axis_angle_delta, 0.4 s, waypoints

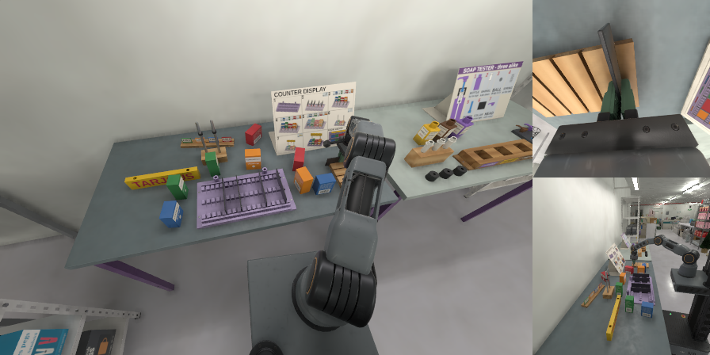R 594 -284 42, 0 0 -100, 100 7 0, 6. Base. Camera 14 157 709, 61 -8 -79, -13 -99 0

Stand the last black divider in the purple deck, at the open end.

position: 0.0 0.0 0.4; rotation: -0.43 0.30 -0.85 0.4; gripper: 0.0
